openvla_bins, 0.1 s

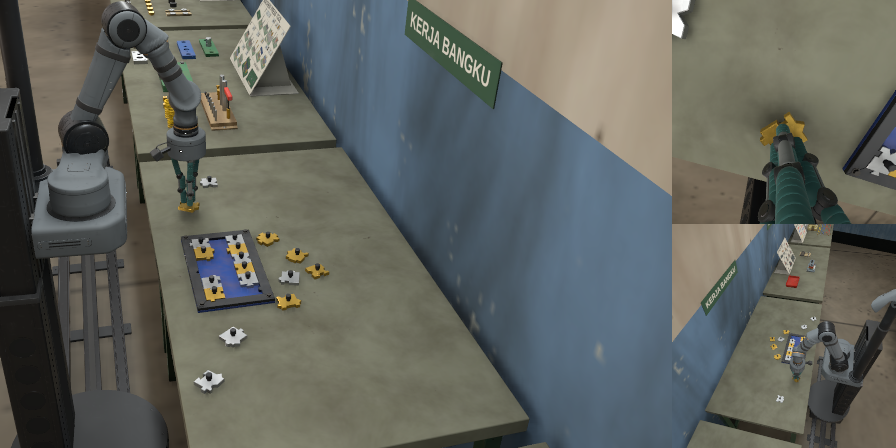R -402 -68 2053, -7 85 52, 99 12 -7, 12. Base. Camera 1074, 6 -85 -52

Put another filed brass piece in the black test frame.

133 129 120 126 152 142 0 128 128 128
